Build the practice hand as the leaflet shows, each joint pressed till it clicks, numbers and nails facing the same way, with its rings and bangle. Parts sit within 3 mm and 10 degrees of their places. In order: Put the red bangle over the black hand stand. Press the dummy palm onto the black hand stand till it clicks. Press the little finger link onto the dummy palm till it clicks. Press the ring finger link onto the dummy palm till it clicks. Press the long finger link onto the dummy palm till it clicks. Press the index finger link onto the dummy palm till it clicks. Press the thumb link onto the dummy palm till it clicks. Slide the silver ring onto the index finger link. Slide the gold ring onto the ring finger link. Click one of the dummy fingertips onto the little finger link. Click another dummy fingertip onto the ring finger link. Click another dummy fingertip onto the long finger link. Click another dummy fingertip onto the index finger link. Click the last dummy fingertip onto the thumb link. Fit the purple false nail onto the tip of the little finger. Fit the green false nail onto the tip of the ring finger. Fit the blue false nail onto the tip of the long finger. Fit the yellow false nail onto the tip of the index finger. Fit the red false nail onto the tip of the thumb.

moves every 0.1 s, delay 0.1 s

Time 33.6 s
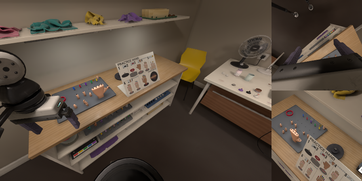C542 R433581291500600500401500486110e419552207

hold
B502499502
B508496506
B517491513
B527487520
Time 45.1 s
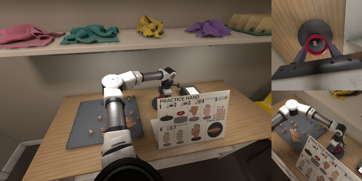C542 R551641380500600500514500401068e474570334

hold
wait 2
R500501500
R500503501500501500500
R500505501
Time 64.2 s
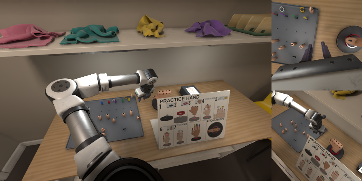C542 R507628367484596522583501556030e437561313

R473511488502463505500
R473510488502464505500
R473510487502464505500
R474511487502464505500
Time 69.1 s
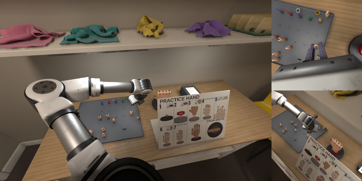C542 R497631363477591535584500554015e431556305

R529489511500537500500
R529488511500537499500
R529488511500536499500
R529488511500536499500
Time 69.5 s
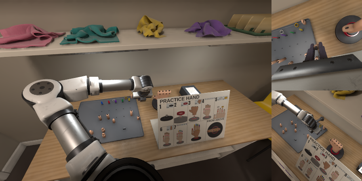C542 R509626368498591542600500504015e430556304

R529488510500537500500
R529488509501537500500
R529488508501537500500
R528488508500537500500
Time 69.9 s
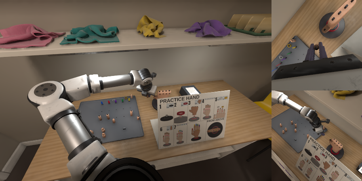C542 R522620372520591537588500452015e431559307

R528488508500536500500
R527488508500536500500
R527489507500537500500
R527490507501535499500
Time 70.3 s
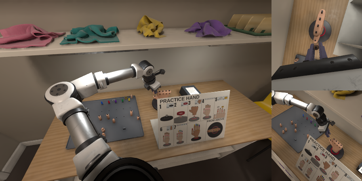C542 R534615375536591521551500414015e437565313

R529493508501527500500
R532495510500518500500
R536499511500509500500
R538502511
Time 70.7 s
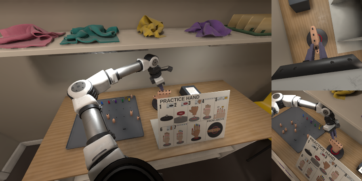C542 R546612379542591505513500401015e449569323

R533505508
R525507505501500500500
R513505503
hold
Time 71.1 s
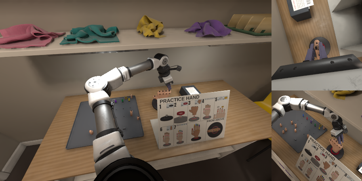C542 R561614382542591504510500401015e461570330

hold
hold
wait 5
R501501500
R501503500
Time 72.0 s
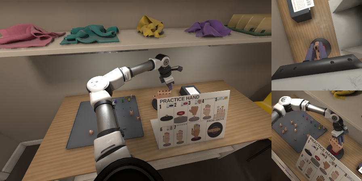C542 R561614382542591505510500401015e461570330

R501504500
R501505500
R501506500
R500506500
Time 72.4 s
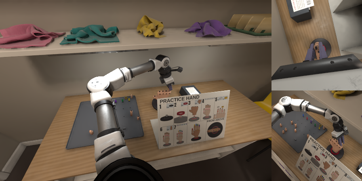C542 R561616382542591505510500401015e461571330

R500506500
R500506500
R500508500
R500511500
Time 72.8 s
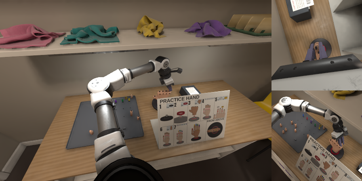C542 R561617383542590505510501401015e461572330

R500513500
R500513500
hold
hold
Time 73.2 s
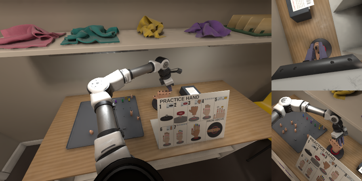C542 R562618383543590505510501401015e461572330

R500507500
R500503500499500501515
R500501500
hold
hold
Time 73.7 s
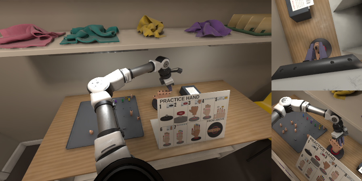C542 R561617382542591505510500401015e461571330

hold
hold
R498499500
R487496498500495500500
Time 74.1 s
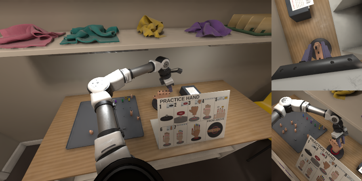C542 R561618382542591504510500401030e461572330

R475493496500489500500
R466493494500479500500
R462496492499469500500
R460500491499464500500e466482475
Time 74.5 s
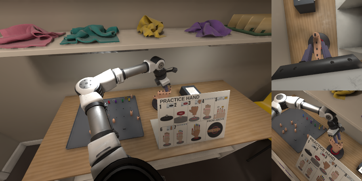C542 R550615381540591514532500405030e453568325

R460503491500464500500
R460506491500464500500
R459508490499463500500
R459509490499463500500
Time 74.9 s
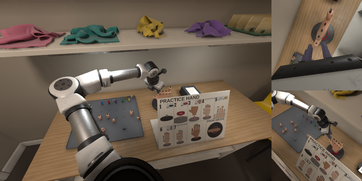C542 R533617377527591532576500435030e439560315

R459510489500463500500
R459510489500463500500
R459509488499463500500
R459509488499463500500
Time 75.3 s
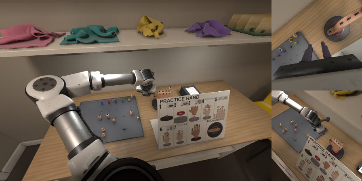C542 R513621372504591542600499490030e432552305

R459510487499463501500e491504492
R459509487500463501500e489514494
R459509486500463500500e490511493
R459509486500463500500
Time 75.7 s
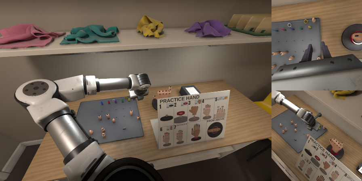C542 R498625367485591540593500537030e429554302

R460509485499464501500
R460509485499464501500
R460509485500463500500
R460509484500463500500
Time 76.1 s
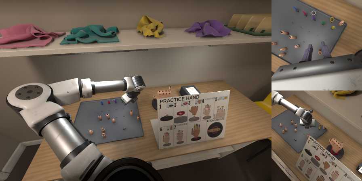C542 R481628361467591526561500579030e426555299

R461509483499463500500
R462509483499463501500
R463510484500465501500
R465512485500471500500
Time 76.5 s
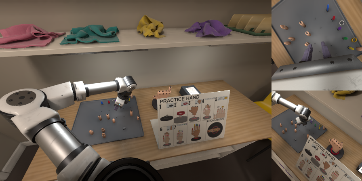C542 R464632354458591505511500599030e423557294

R468514487500478500500
R472515490500488500500
R478514493
R488508496
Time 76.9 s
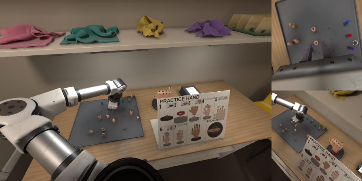C542 R450639348459591494484500599030e417560287

hold
R500500500
hold
hold
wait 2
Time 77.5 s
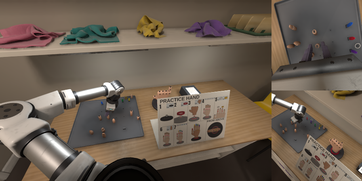C542 R449640348459591494485500599030e417560286

R500507500
R500515499
R500519499
R501518500
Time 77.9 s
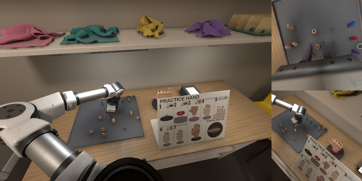C542 R449645348458591494485500599030e417563287

R500517500
R500515500
R500509500
hold
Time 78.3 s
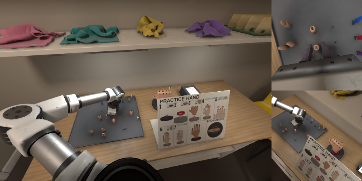C542 R449650348458591494485500599030e417566288

R500500500
R500500500500500500470
hold
hold
hold
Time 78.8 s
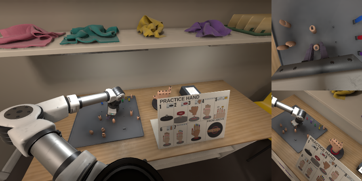C542 R449651348458591494485500599016e417566288

hold
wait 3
R500494500
R500489500
R500491500
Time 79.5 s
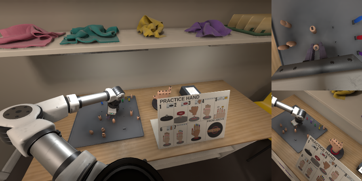C542 R449648348458591494485500599016e417565288

R501495500500501500500
R505490503500507500500
R511481506500515500500
R520477510500525500500
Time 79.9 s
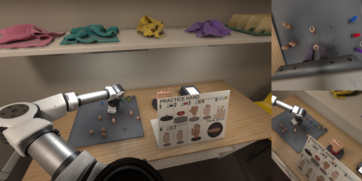C542 R451645349458591497492500600016e417564287

R527480512500532500500
R531483514500536500500
R533486515500536500500
R533487515500536500500
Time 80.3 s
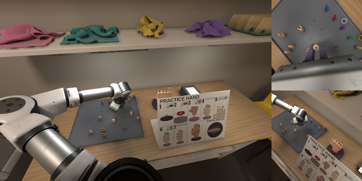C542 R464636355462591518544500590016e419556289

R535488515500536500500
R535488514500536500500
R535488514500536499500
R535488513500536499500
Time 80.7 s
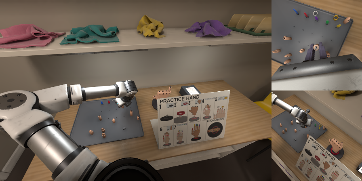C542 R479631361476591535583501555016e421554290

R536487513500536499500
R537488513501536499500
R537488513501536499500
R536488511500536500500
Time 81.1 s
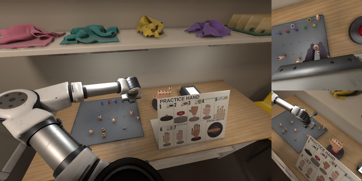C542 R493626365495591542599500512016e421555292

R536487511500537500500
R536487511500537500500
R536488510500536499500
R536488509500536499500
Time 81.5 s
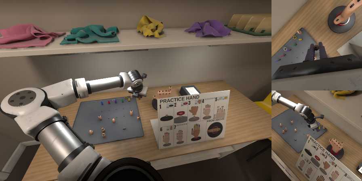C542 R508621370516591538592500460016e424557296

R536488509501536500500
R535488509501536500500
R535488509500536500500
R534488509500536500500
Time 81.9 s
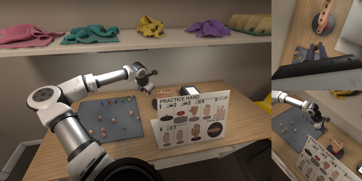C542 R523616374534591524559500419016e429563305

R534488508501535500500
R535491509501529500500
R537494510500520500500
R539499511500510500500
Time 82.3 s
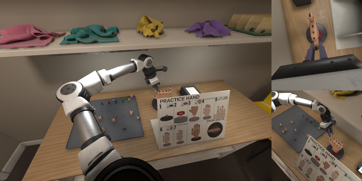C542 R540611378541591505514500401016e444568320

R539502512
R533503510
R525503506
R514502503
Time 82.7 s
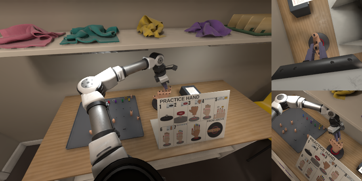C542 R553612381541591504511500401016e454568326

hold
hold
R499500500500501500500
hold
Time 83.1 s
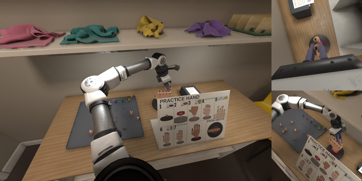C542 R555612382542591505511500401016e457568327

hold
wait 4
R501502499
R501504499
R501505500
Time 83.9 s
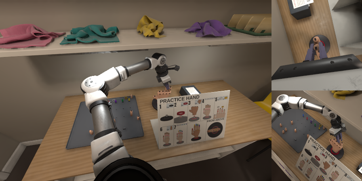C542 R555613382541591504511500401016e457568328

R500505500
R500506500
R500506500
R500506500
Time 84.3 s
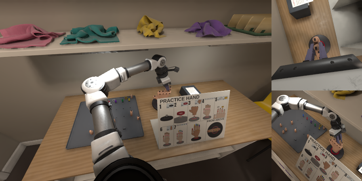C542 R556615382542591505511500401016e457570328

R500508500
R500511500
R500513500
R500513500
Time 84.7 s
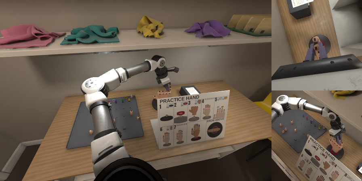C542 R556616382542591505511501401016e457570328

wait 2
R500507500
R500502500499500501514
R500501500
hold
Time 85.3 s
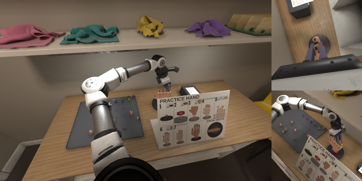C542 R555615382541591505511500401017e457569328

hold
R499499500
R490496499500496500500
R481493497500491500500
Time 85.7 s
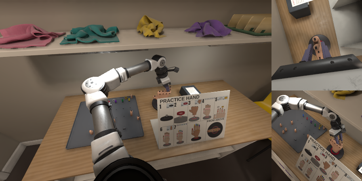C542 R554615381541591505513500401030e456569327

R476493497500480500500
R476496496500469499500
R476499496500464500500
R476500495500463500500
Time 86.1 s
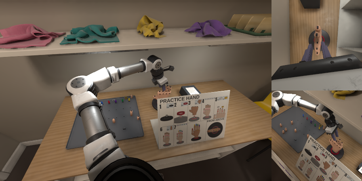C542 R544613380536591521550500413030e446562320

R476502495499463500500
R476504494499463500500e492479487
R476506494500463500500
R477508493500463500500e498491495
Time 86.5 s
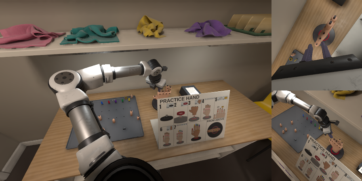C542 R534615378520591537588500452030e442552314

R477510492500463500500e499500499
R477511491500462500500e501500501
R477511490500462500500
R478511489499463500500e505502505
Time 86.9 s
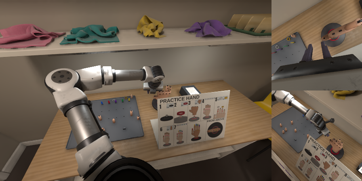C542 R524619374499591542600500504030e443551314

R478511489499463500500e504512508
R478512489500463501500e506511509
R478511488500463501500
R478511488500463500500
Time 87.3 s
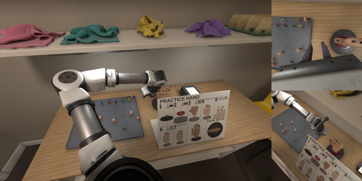C542 R516623370479591537587500549030e444554316

R479511487500463500500
R479511487499463500500
R480511487499463501500e504499503
R480511486499462501500e504498502
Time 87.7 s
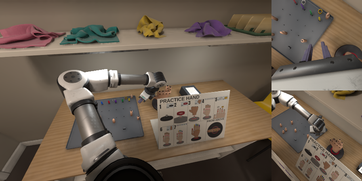C542 R506628365464591520549500587030e446556318

R481511486500462500500
R481512486500464500500
R480513487500472500500
R480514487500480500500
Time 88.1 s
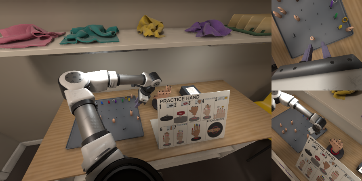C542 R497633358458591498494500600030e444557318

R481515487500490500500
R482514490
R489509494
R496503498499500500500
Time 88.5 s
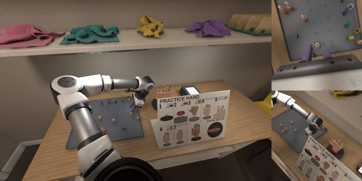C542 R490638354459591494485500599030e439559314

hold
hold
hold
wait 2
R501508501
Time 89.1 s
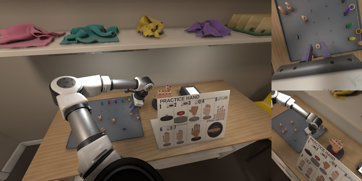C542 R490638354458591493485501599030e439559314

R501515501
R501518501
R500517500
R500517500
